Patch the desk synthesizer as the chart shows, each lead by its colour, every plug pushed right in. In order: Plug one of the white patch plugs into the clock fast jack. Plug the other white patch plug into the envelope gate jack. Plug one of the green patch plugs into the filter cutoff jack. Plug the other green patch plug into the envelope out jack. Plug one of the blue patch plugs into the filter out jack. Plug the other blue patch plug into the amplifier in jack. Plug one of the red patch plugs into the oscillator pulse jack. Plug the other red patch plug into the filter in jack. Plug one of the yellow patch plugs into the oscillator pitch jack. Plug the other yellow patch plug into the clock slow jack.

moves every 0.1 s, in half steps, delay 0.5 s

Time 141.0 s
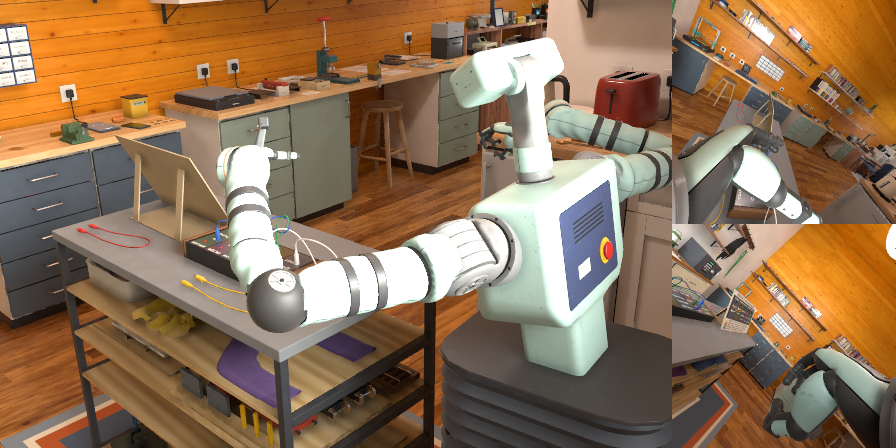C521 R592627690462587532434450556012t514522590i514556591m506537562e687620630 L463595588566517573575487435080t513510603i518411604m503411605e469618477

B500505496
B500510492
B499515487
B499519483
B499524480
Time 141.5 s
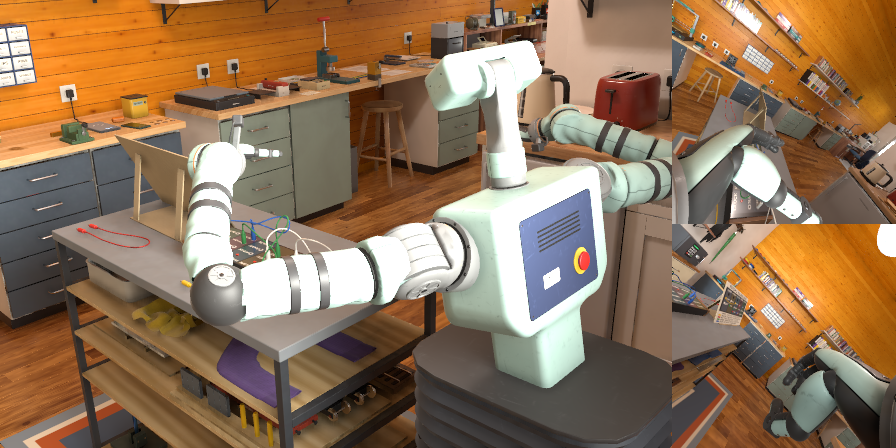C521 R595627683465587536439450562012t514522590i514556591m506537562e684620613 L456595594573517566568487428080t513510603i518411604m503411605e451618483

B499528476
B499532472
B499537468
B499541465
B499545462
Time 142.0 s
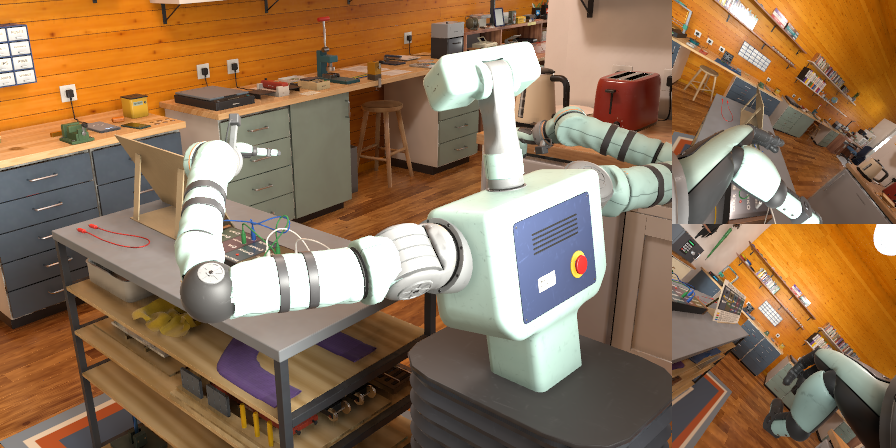C521 R597627678466587537442450564012t514522590i514556591m506537562e682620605 L455595595575518563565487426080t513510603i518411604m503411605e445618483

B500548459
B500552456
B499555453
B499558451
B500561448
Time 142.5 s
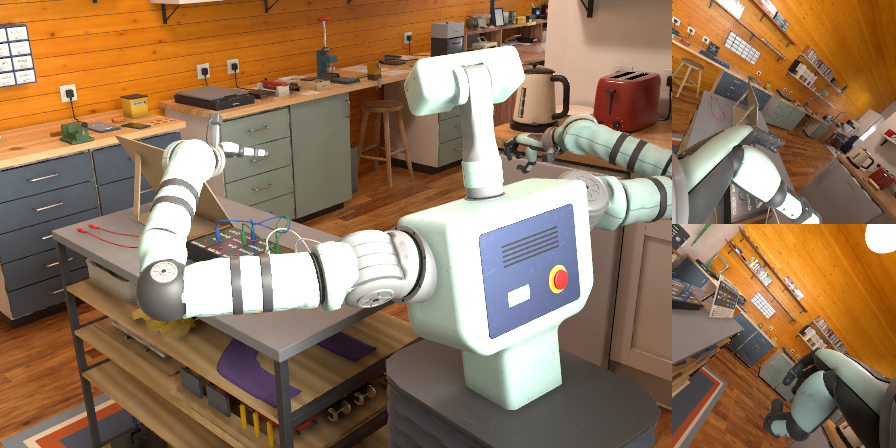C521 R600627663471587540450450571012t514522590i514556591m506537562e676620580 L450595596582518554557487419080t513510603i518411604m503411605e427618486

B500563446
B500565444
B501568442
B502570440
B501572439
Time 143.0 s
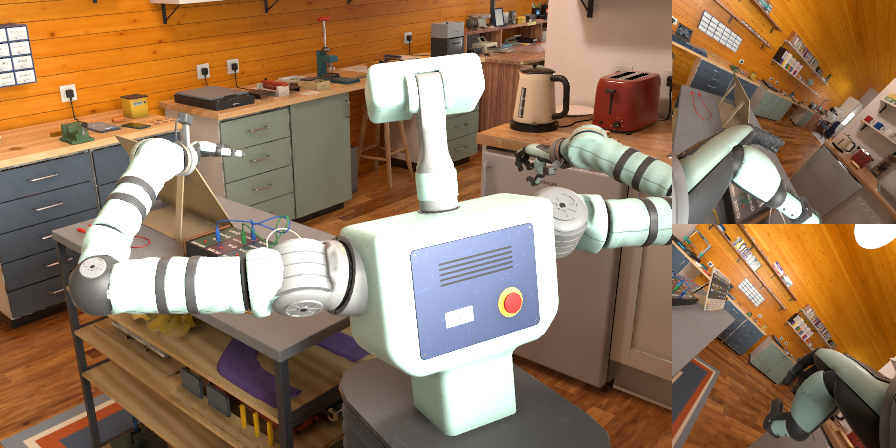C521 R600627638478587545462450578012t514522590i514556591m506537562e661620544 L441595598590518540542487410080t513510603i518411604m503411605e399618494

B500573438
B500573438
B500573437
B500574436
B500574436
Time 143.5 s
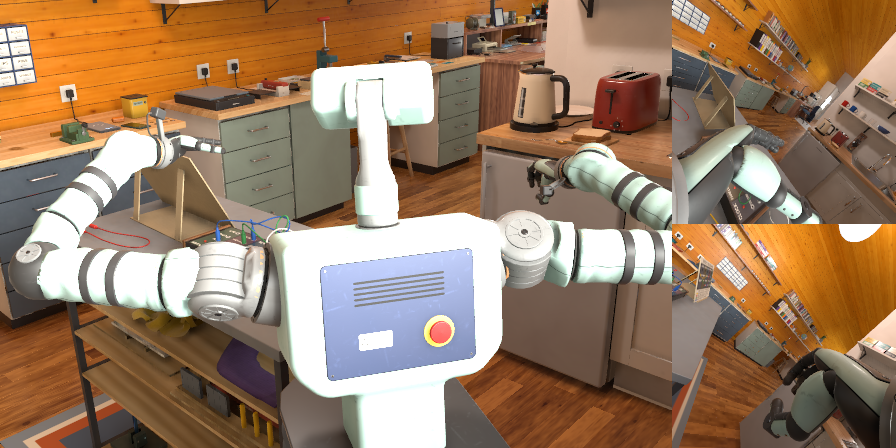C521 R596627606488586549481449584012t514522590i514556591m506537562e634619504 L432594601596518519522487403080t513510603i518411604m503411605e368619510

B500574437
B501574437
B501573437
B500571439
B500571440
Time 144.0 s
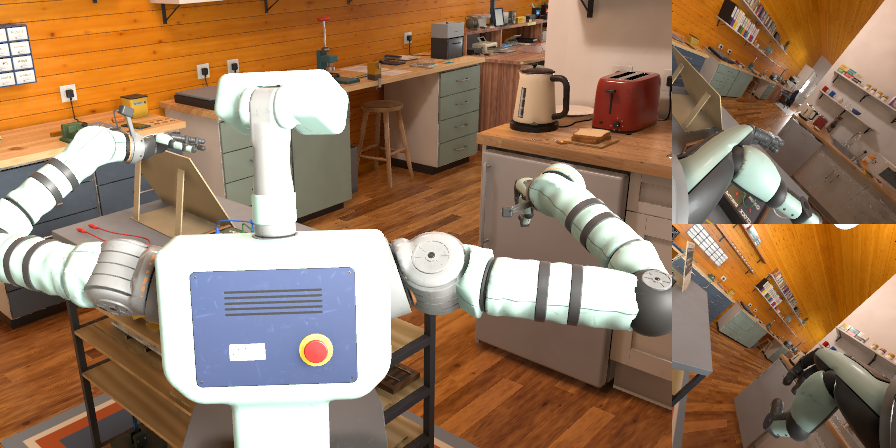C521 R581627575500587550501450587012t514522590i514556591m506537562e594619466 L420595610598518495498487401080t513510603i518411604m503411605e337619536

B500570441
B500569444
B501567445
B501563446
B500560448
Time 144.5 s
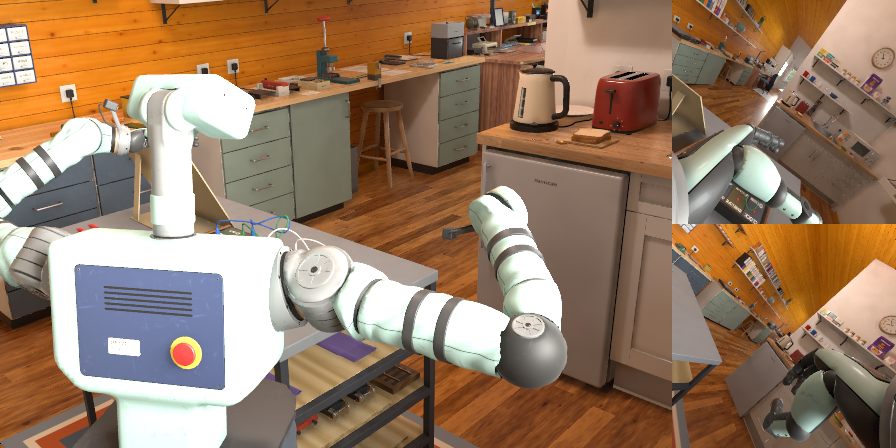C521 R560627548512587548522450584012t514522590i514556591m506537562e546620437 L412595620594518472474487404080t513510603i518411604m503411605e314618568

B500557450
B500553453
B500550456
B499548459
B499544463
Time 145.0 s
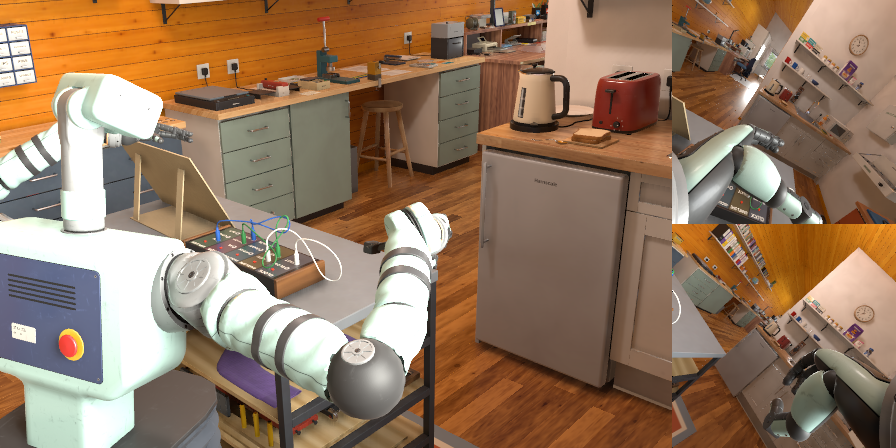C521 R535626530523587544539450577012t514522590i514556591m506537562e499620424 L406595632586517452454487412080t513510603i518411604m503411605e302618603

B499540466
B499536469
B499532472
B499528476
B499524480
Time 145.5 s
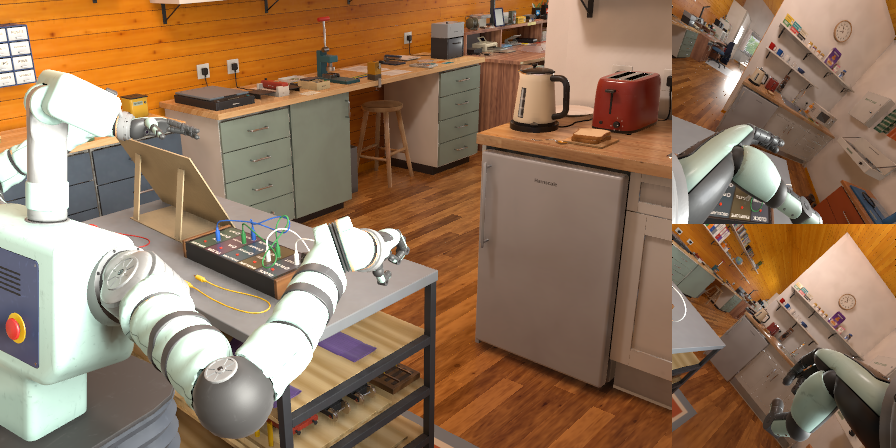C521 R514627518530587540552450569012t514522590i514556591m506537562e458620420 L406595641576518438439487422080t513510603i518411604m503411605e294618630

B499519484
B499515487
B500510491
B500505495
hold
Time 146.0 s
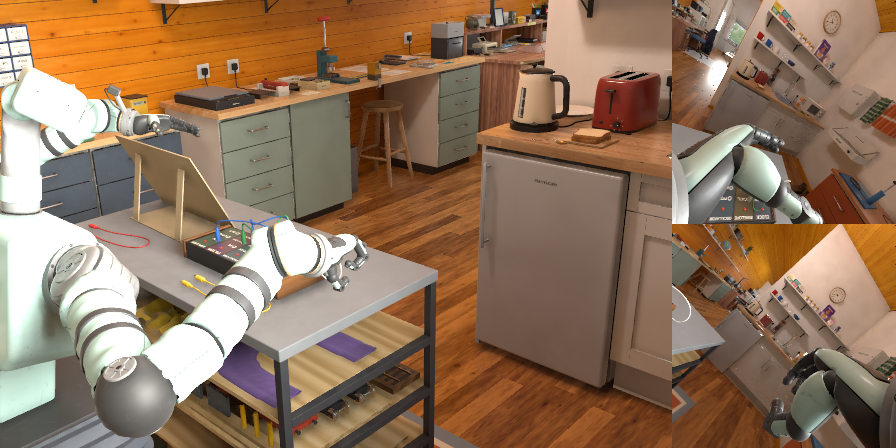C521 R498627512534587536560450563012t514522590i514556591m506537562e432620421 L405595647569518430431487429080t513510603i518411604m503411605e293618648

hold
hold
hold
hold
hold
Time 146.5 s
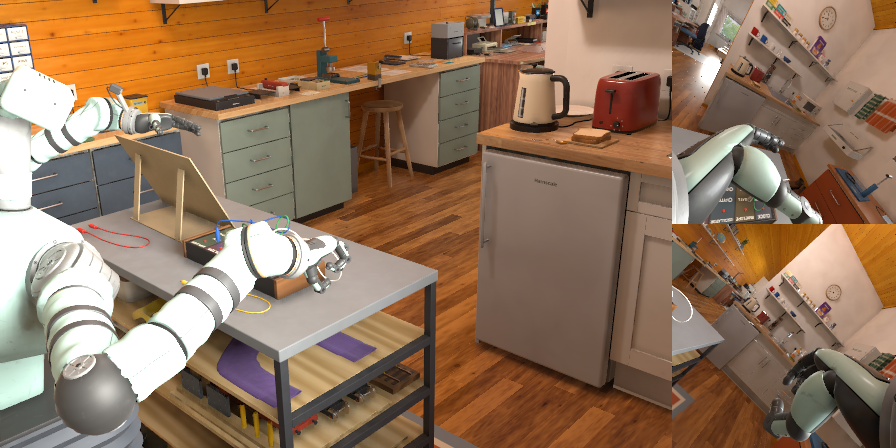C521 R492627511536587535562450560012t514522590i514556591m506537562e422620422 L404595650566517427428487432080t513510603i518411604m503411605e293618655

Li499500500m500504500
Li498500500m500524497
Li496500500m501545480
Li496500500m501545466
Lm501527462
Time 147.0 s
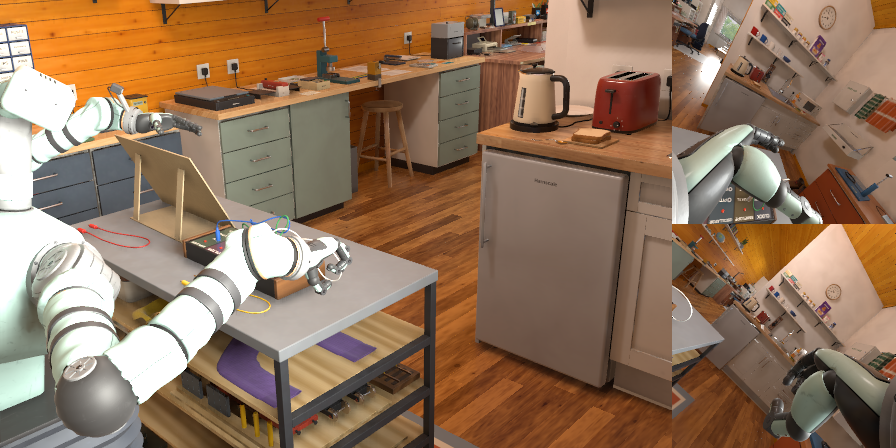C521 R493627510536587535562450560012t514522590i514556591m506537562e422620422 L405595649566518427428487432080t513510603i518411604m503411605e293618655

Lm501510476
Lm501502490
Lm500500497
L496498499t500498501i500502501
L478502502503500503500t500493501i500507499m500500499
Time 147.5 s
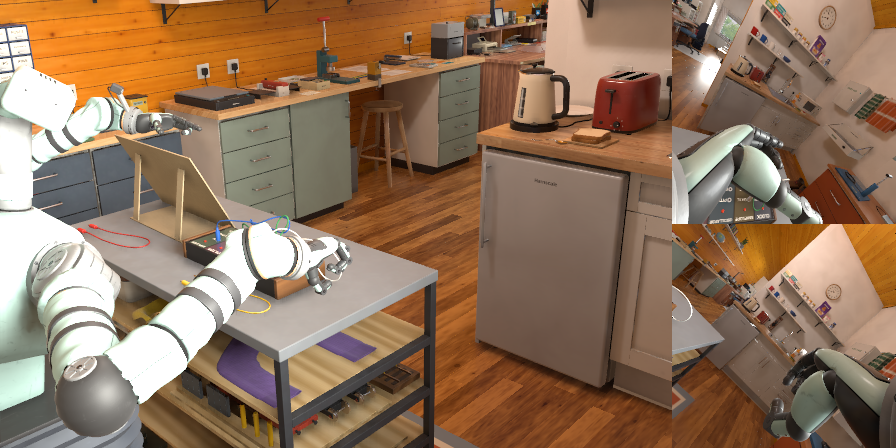C521 R493627510536587535562450560012t514522590i514556591m506537562e422620422 L405595649566518427428487432065t513510603i514411604m504454587e293618655

L455508506509502506500t500490498i500512494
L429516511515504510500t500488494i500513489
L408524515519504516500i500511488
L397526515522504520500i500510492e431494462
L396526517526506521500t497502492i501510496e442508466
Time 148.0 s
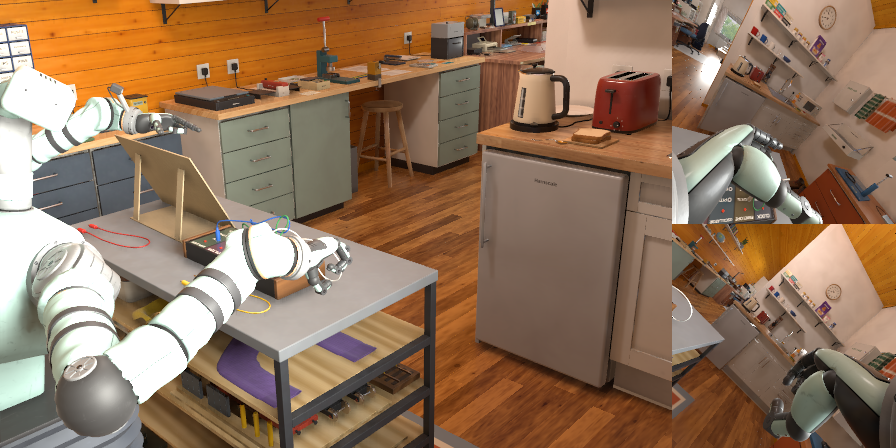C521 R493627510536587535563450560012t514522590i514556591m506537562e422620422 L404595649566518427428487432059t513510604i513414605m505463563e293618655

L398528518527508524500i501509499
L400528519529506524500t499501488i501505500
L401528521529506524500t499493492i500505500
L402528524530506527500t500490495i500503500
L408528526530506527500t501490497
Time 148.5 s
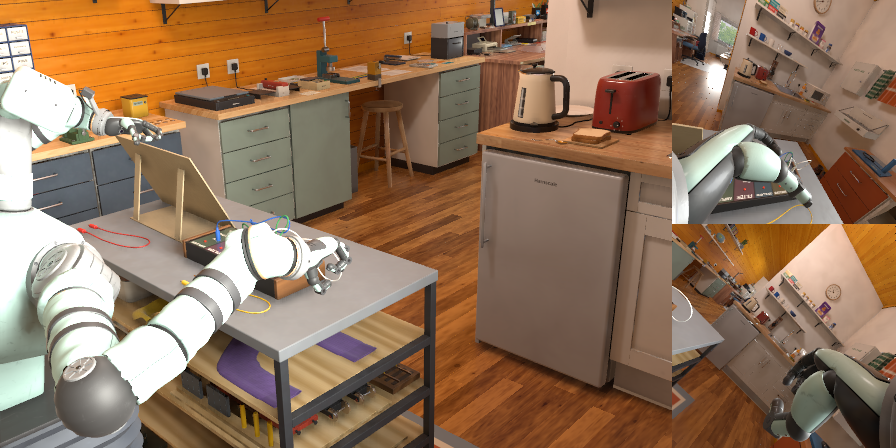C521 R492627510536587535562450560012t514522590i514556591m506537562e422620422 L382602653560538430428489431030t513491607i513434592m505463563e277616648

L414530528530506527500t501495499
L420530535531506525500
L424532539531506525500t500498500
L429534543530504527500t500496500
L434536547530504527500t500498500
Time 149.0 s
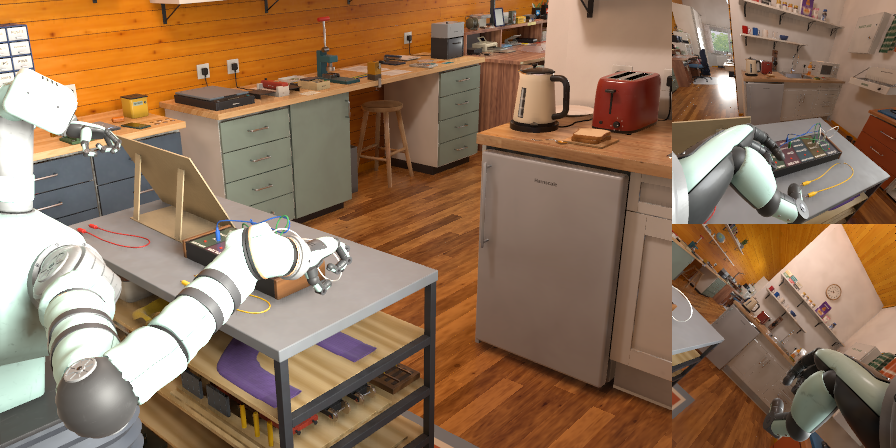C521 R492627510536587535562450560012t514522590i514556591m506537562e422621422 L355612660546567442427491432020t513486591i514443591m505463562e266623640

L438536553531504525500t500498499i501504499m500500499
L445538558531502525500t500499500i500501500m500500499
L452540561531502525500t500498500i500502500
L455540564531502525500t500499500i499498500m500500501
L460540568533502526500m500500501e520536508
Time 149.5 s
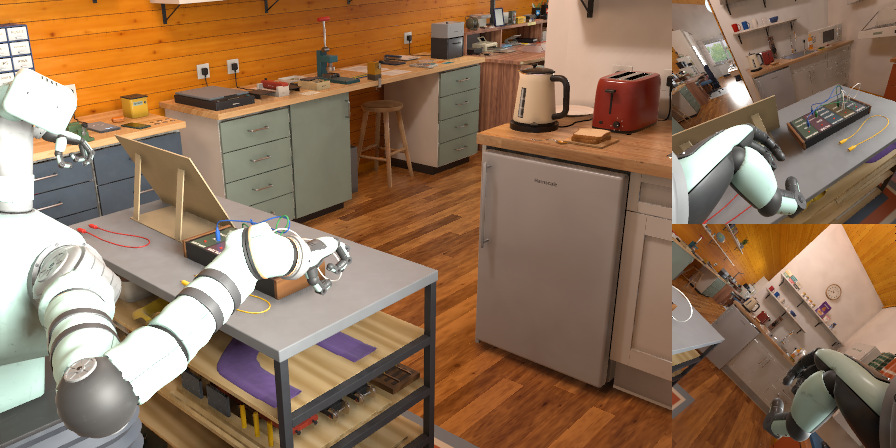C521 R492627510536587535562450560012t514522590i514556591m506537562e422621422 L334622671526589463426494433014t514480591i514443591m505463562e262627636

L464542570533502526500e526542510
L469544572531502525500e530544512
L472546575531500525500e535550514
L475544580533500524500
L476546581533502524500
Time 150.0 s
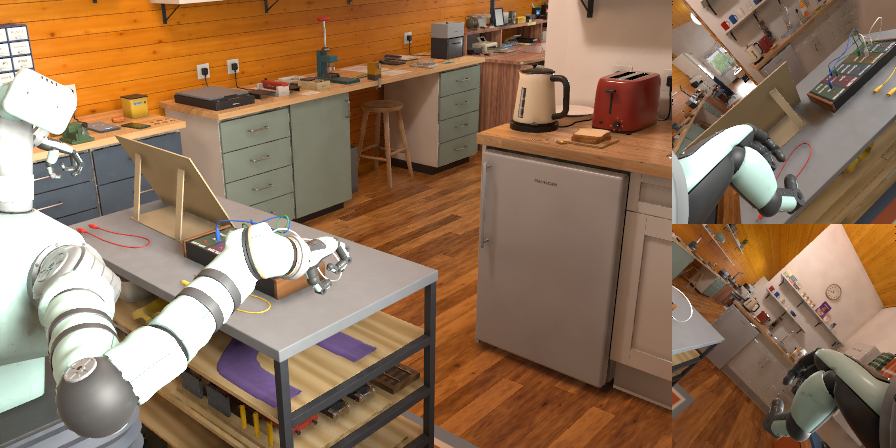C521 R493627510536587535562450560012t514522590i514556591m506537562e422621422 L320634689504599489425496433011t514478590i514444591m505463562e262632635

L476550581533502524500
L476554583533500524500
L475558585532500523500
L476560583530500523500
L479570575528500522500
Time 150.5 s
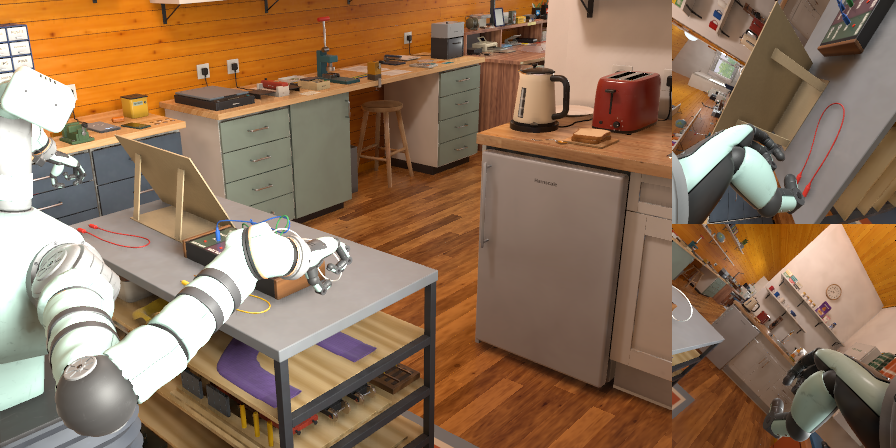C521 R493627510536587535562450560012t514522590i514556591m506537562e422620422 L312646711482597518425498434012t514478590i514443591m505463562e271644639

L481578564527500519500
L488574541522500515500
L495566517517500511500
L499550502
L501530498
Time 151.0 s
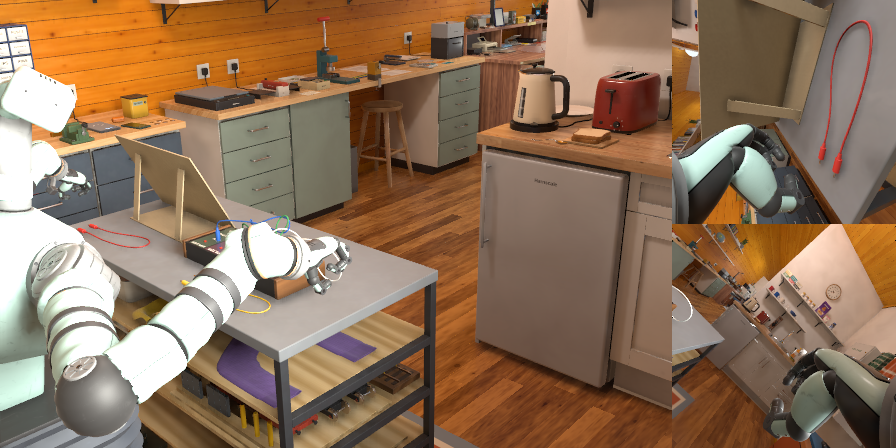C521 R492627510536587535562450560012t514522590i514556591m506537562e422620422 L305662735463583542425500434012t514478590i514443591m505463562e280654640

L501512498
hold
hold
hold
hold
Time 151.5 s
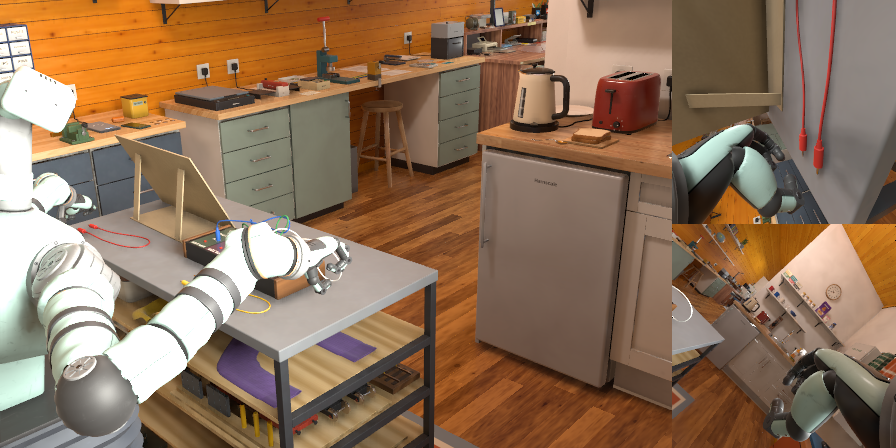C521 R492627510536587535562450560012t514522590i514556591m506537562e422620422 L303679743456572553425502434012t514478590i514443591m505463562e284661638

hold
hold
L499494497
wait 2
L498496499
hold
L499498497
L502510494
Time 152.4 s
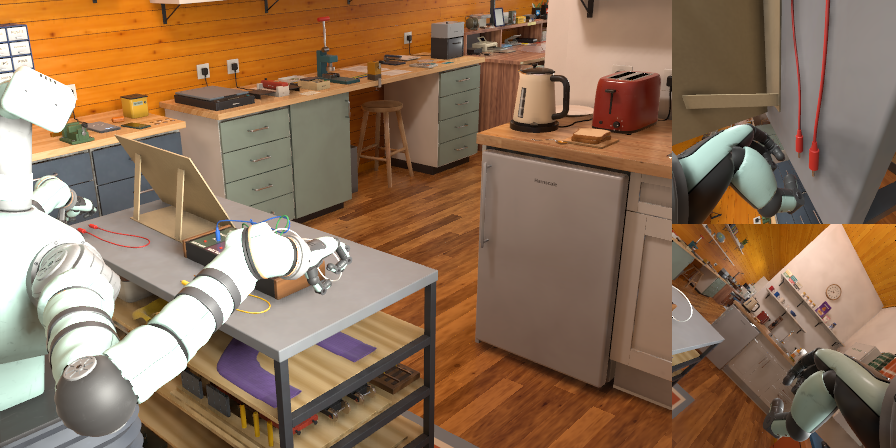C521 R492627510536587535562450560012t514522590i514556591m506537562e422620422 L303680743456572553425502434012t514478590i514443591m505463562e284662637

L506524490502498501500
L506534490502496501500
L502534494
L500526496
L499516497
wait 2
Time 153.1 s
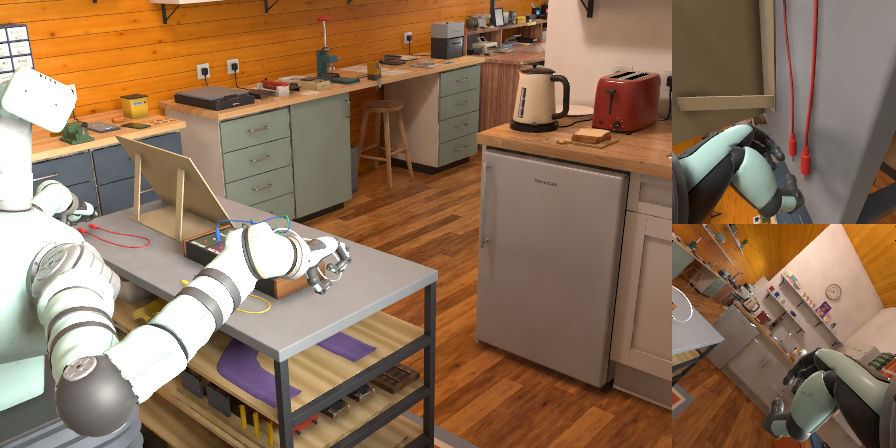C521 R492627510536587535562450560012t514522590i514556591m506537562e422620422 L304684741455572553425502434012t514478590i514443591m505463562e284663636

hold
Lt501500501
hold
hold
hold
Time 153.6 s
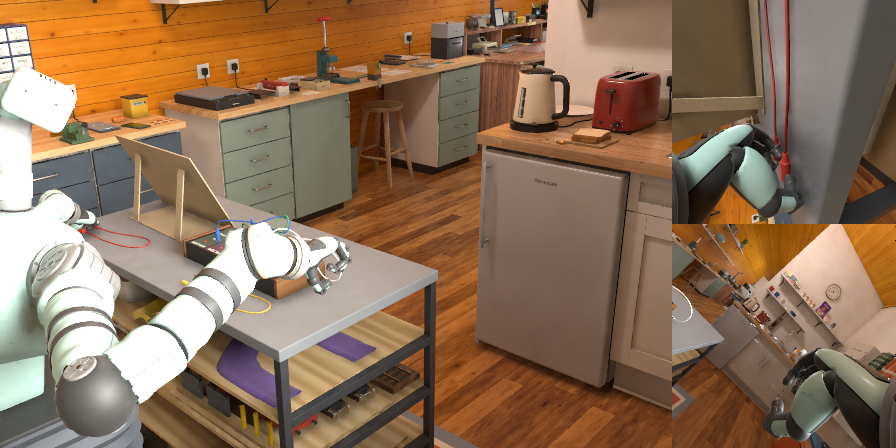C521 R492627510536587535562450560012t514522590i514556591m506537562e422620422 L304689741454572553426502433012t514478590i514443591m505463562e285666634

hold
L497498501t501498500i500502500
Lt501495500i501504500
Li501504500
Li501504500
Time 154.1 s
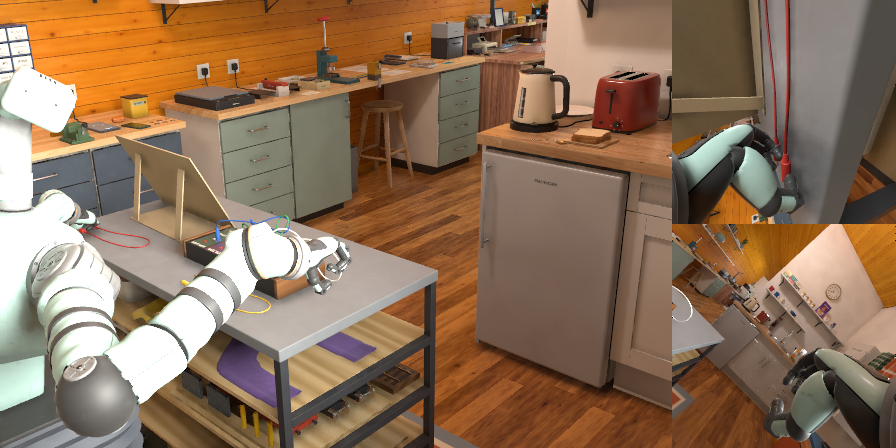C521 R493627510536587535562450560012t514522590i514556591m506537562e422620422 L304689741454572553426502433012t514478591i514443591m505463562e285666634

Li500504500
L500496500i500504500
Lt500498500i500504500
L498496499i500505500
L499488497t500499499i500502499
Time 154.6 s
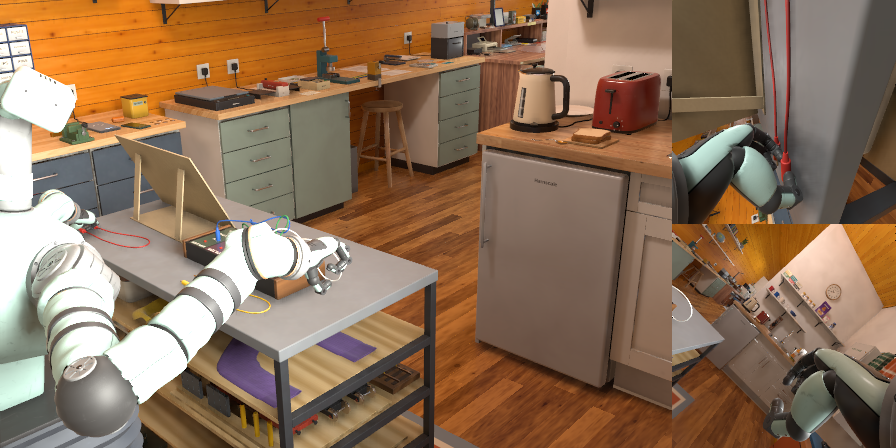C521 R492627510536587535562450560012t514522590i514556591m506537562e422620422 L304689741454572553426502433006t514474590i515447591m505463562e285666635

L499478497t501494496i501507496m500500497
L499458497t501492495
L501436496499498497500t501495497i501504497
L515414489492492493500t501493497i501506497m500500497e513480520
L534398479486486486500
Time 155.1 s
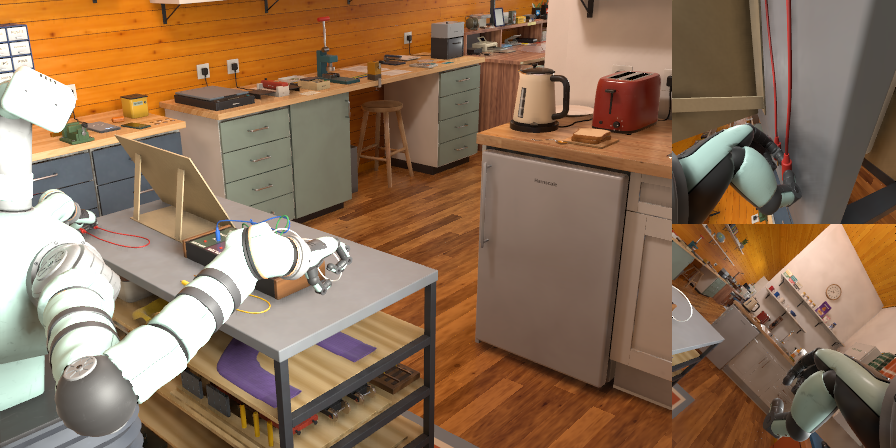C521 R493627510536587535562450560012t514522590i514556591m506537562e422620422 L304689741454572553426502433003t514473591i515451592m505463562e285666635

L560406463483482483500t501491497i501507497m500500497
L579426452483482483500t502490496i502509496m500500497
L590442446482480480500t502488494i502510494
L596454441481478477500t501487493i502512493m500500498
L600462438482478476500t502486492i502513492m500500498
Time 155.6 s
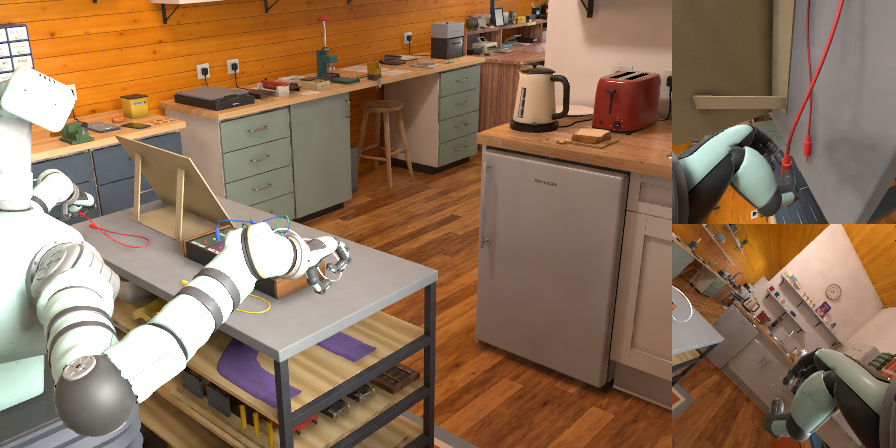C521 R492627510536587535562450560012t514522590i514556591m506537562e422620422 L306673740455575548428502430002t514472590i515452591m505463558e285662637

L600466438482476474500t502485492
L600468438481476471500m500499498
L602470439482476469500t502485491e623506495
L602474437484474470500
L602476437487474469500
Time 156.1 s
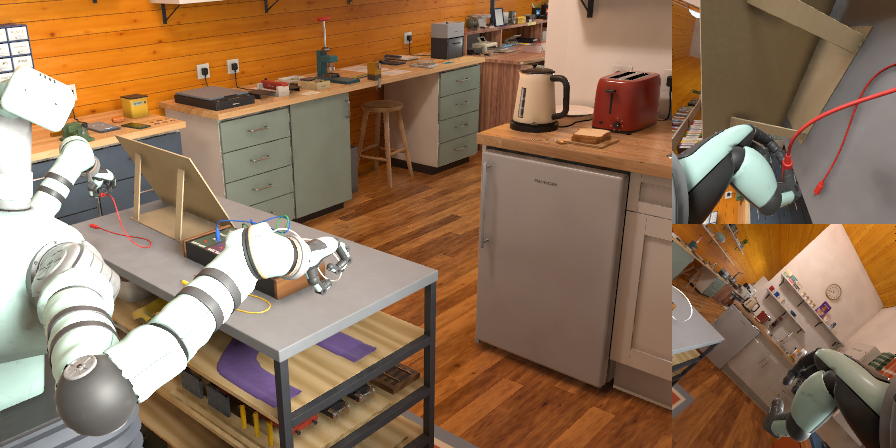C521 R493627510536587535563450560012t514522590i514556591m506537562e422620422 L329657725464589528443503418001t514472590i517452591m505463555e300661644

L602478439487474467500
L601480441487474467500
L599480445492476467500t502489494i502510495
L601482445494476467500t501493496i501506497e568498458
L600484447494474465500t501492495i501507496
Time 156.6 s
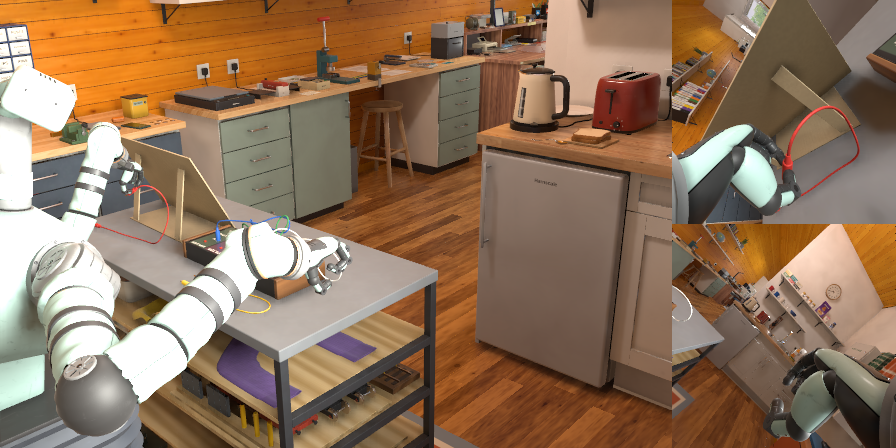C521 R493627510536587535563450560012t514522590i514556591m506537562e422620422 L357650708486599508464502407002t515472591i515452591m505462552e329663643

L602486450496474466500t501490494i502509495
L603490451498476467500t501488493i502510494
L606492454501478466500t501487493i502511493e525506465
L609496459502478467500t502486492i502513492e514506475
L609500464502476467500t503485492e502504494
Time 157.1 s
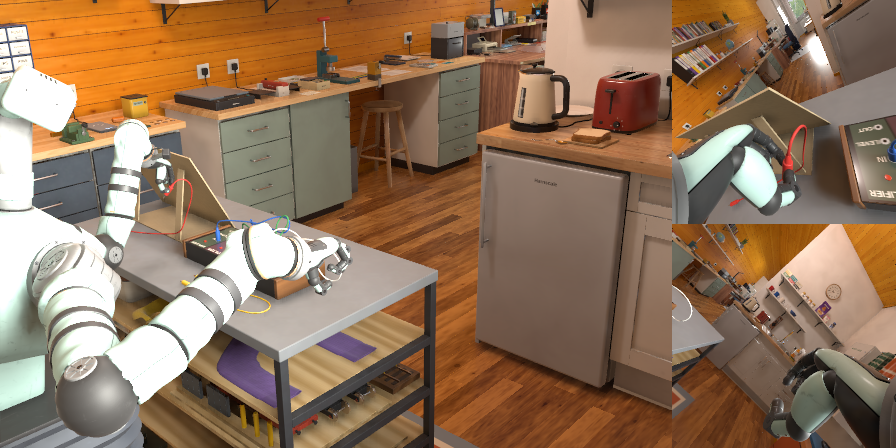C521 R493627510536587535563450560012t514522590i514556591m506537562e422620422 L386645692517599500488502401002t515472591i515452591m505462552e355662632

L609504468504478467500t503484491i502514491e489498517
L612512471506480468500e485486533
L610526473505480470500e487476538
L599544477507482472500e494474532
L575570485508482475500e495494513
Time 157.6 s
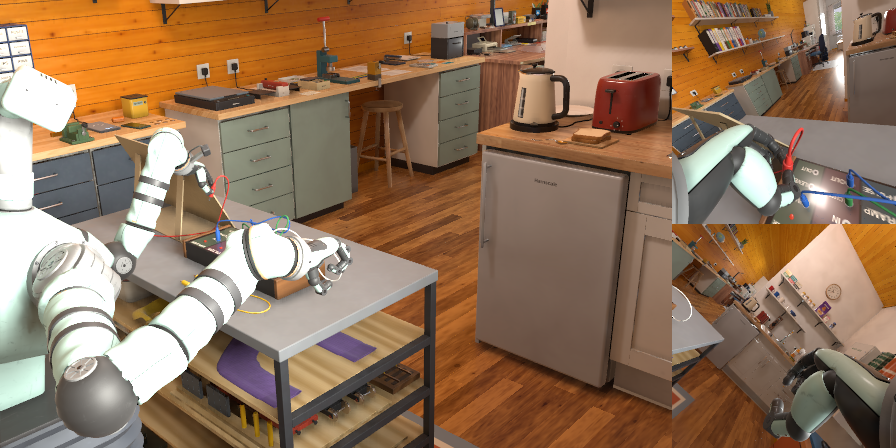C521 R493627510536587535563450560012t514522590i514556591m506537562e422620422 L417644679546589507512501401002t514472590i516452591m505462552e365663621

L547590491507484477500e492516493
L519586495505490483500e485526488
L499568497503494488500e481526493
L486542497t501486492i503513492
L484518496t500490495i502509495
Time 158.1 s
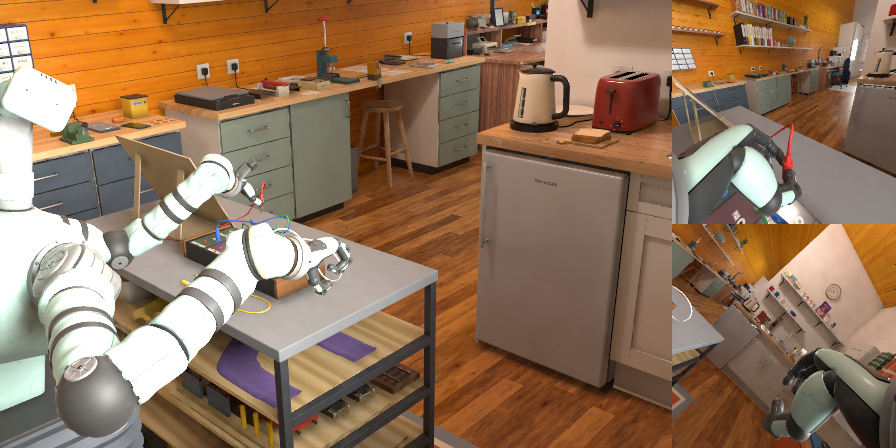C521 R493627510536587535563450560012t514522590i514556591m506537562e422620422 L448651672565573523532501405002t515472591i515452591m505462552e364658628

L490504498t500492496i501508496
hold
hold
hold
hold
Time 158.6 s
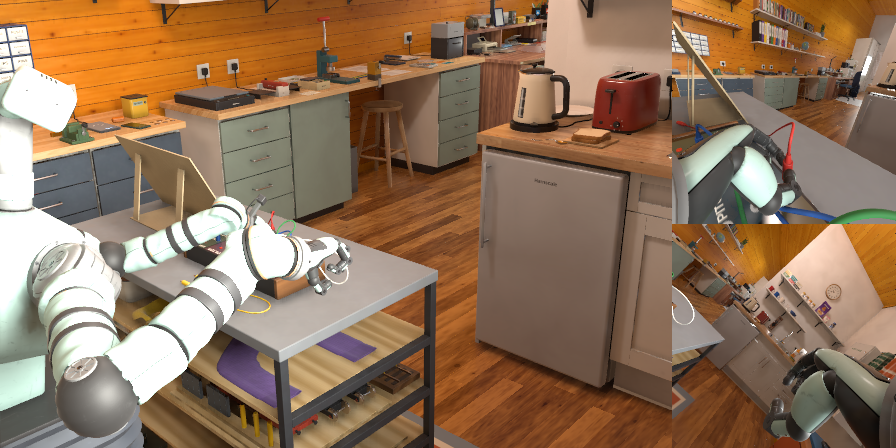C521 R493627510536587535562450560012t514522590i514556591m506537562e422620422 L452669671570564530540500408002t515472591i515452591m505462552e360664626

hold
L496498500
hold
L496498500
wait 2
L491500501
L488502504
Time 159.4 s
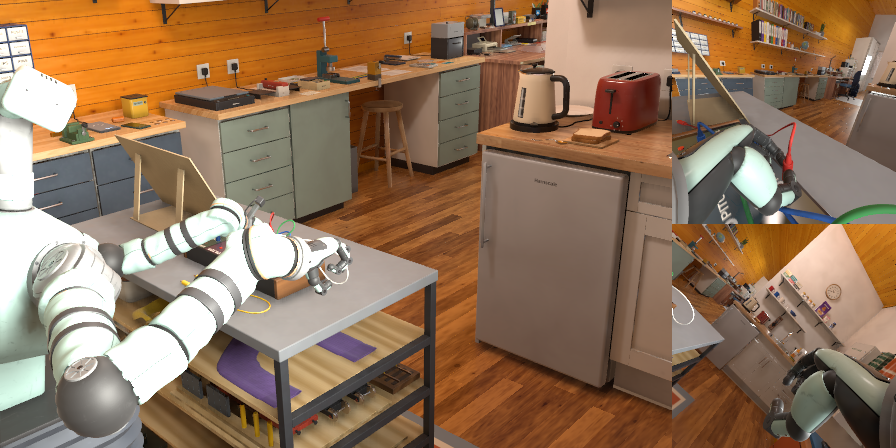C521 R493627510536587535563450560012t514522590i514556591m506537562e422620422 L451670671570564530539500408002t515472591i515452592m505462552e359665625

L490502503
L496502500
L496504500
L497506501502500501500
L497504501507498505500
L498504499512498509500
L500502500515500510500t501489495i502510495
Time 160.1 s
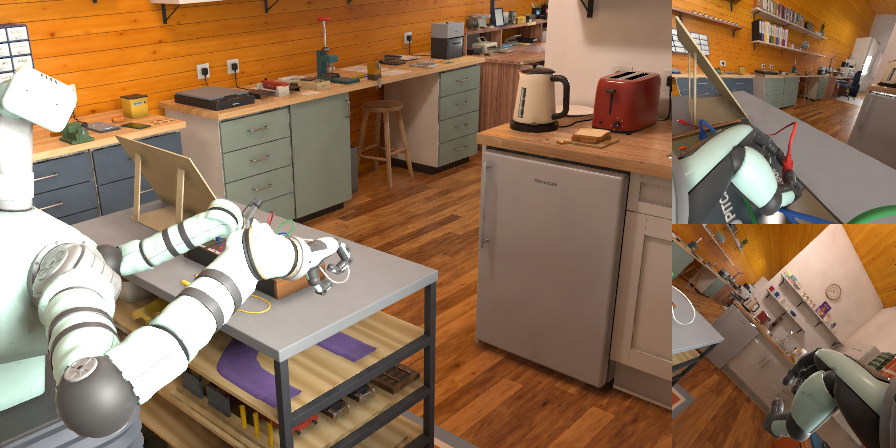C521 R493627510536587535563450560012t514522590i514556591m506537562e422620422 L449670671570564530539500408002t515472591i515452592m505462552e358666626

L499500502515500510500t501488494i503511494
Lt501486493i503513493
Lt501485492i503514492
Lt501483491i504515490
hold
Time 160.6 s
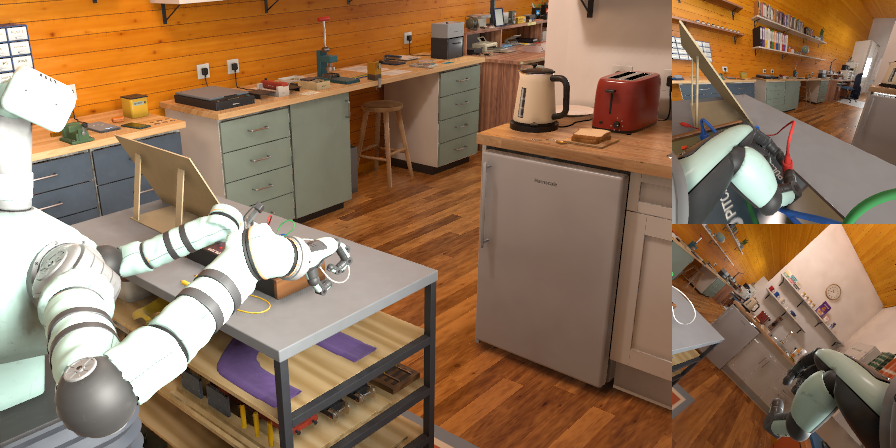C521 R493627510536587535563450560012t514522590i514556591m506537562e422620422 L449672671568565534540506409002t515472591i515452592m505462552e358666625

hold
L497500501t501479487i504518487
Li504519486
L497502501t502478486
L497504501
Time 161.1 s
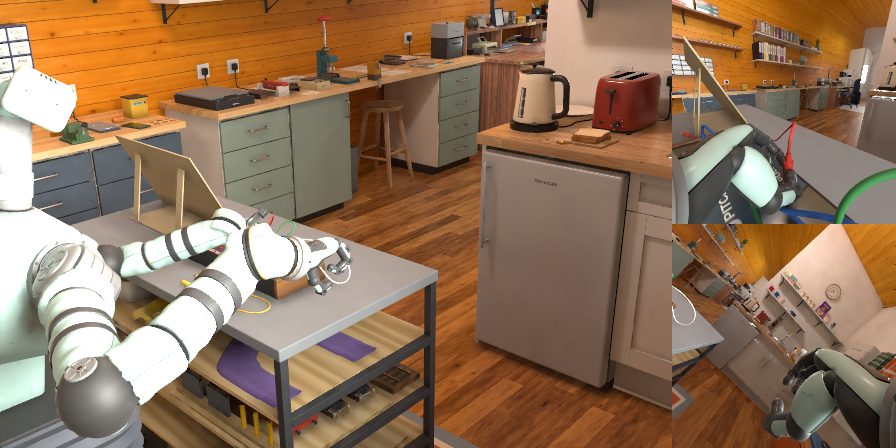C521 R493627510536587535563450560012t514522590i514556591m506537562e422620422 L449672671565566538540514409002t516472591i515453592m505462552e359666625

L497506501
L497510501
L499512502
L499510502
L499510502
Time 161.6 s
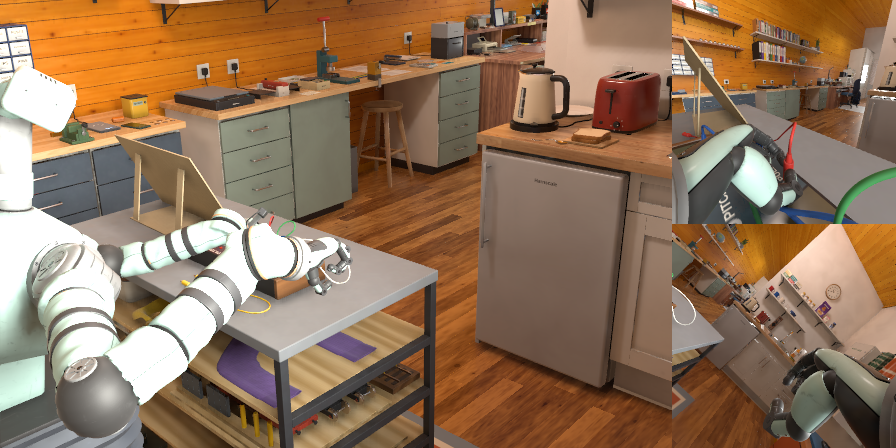C521 R493627510536587535563450560012t514522590i514556591m506537562e422620422 L450672671565566538540514409002t516472591i516453592m505462552e359666625

L499512502
L499514502
L499514502499500502500
L500514500
L500516500
